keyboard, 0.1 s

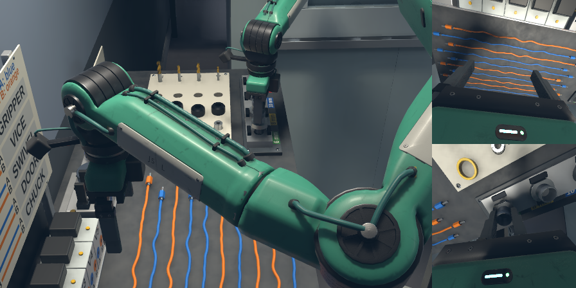R 90 733 1135, -1 100 0, 26 0 97, 27. L -157 559 595, 0 100 0, 1 0 100, 110. Base. Camera 1676, -1 59 81, 100 2 0

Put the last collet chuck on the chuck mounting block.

R> f2 x12
